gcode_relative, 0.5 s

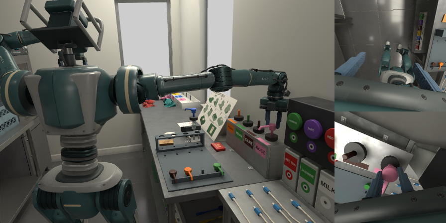R 215 -795 241, 1 -1 -100, -64 -77 0, 33. L 321 147 487, 0 0 -100, 0 -100 0, 110. Base. Camera -741 -411 595, 96 9 -28, 8 -100 -5

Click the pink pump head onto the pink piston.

T1 G91 G1 X0.5 Y0.1 Z18.8 A0.0 B0.0 C0.0 S26.7
